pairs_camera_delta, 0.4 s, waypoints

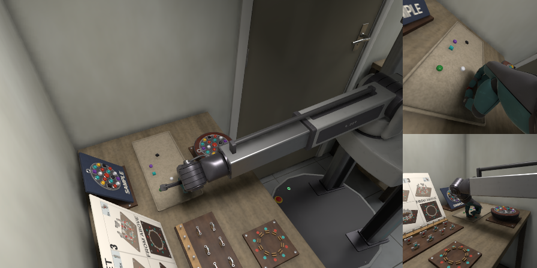R -62 191 991, 0 72 69, -20 -68 71, 0, tips 18 37 104, 19 58 104, 7 33 81, -8 30 73, -17 31 65. Base. Camera 828, 0 -72 -69

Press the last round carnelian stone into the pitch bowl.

position x=+3 y=-14 z=-10 thumb thumb_x=+0 thumb_y=+1 thumb_z=-1 index index_x=+0 index_y=-3 index_z=-1 middle middle_x=+0 middle_y=+1 middle_z=-3 ring ring_x=+0 ring_y=-1 ring_z=-3 little little_x=+1 little_y=+0 little_z=-1 | base forward=+0 left=+0 turn_left=+0.0
